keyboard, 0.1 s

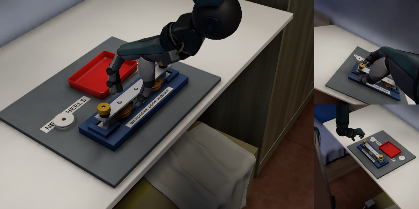R -74 493 609, -30 94 -16, -75 -12 65, 39, tips 15 20 124, 24 74 126, 6 74 125. Base. Camera 639, -2 65 76, 100 3 0

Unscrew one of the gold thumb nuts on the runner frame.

> a9 f1 w8 k1 e1
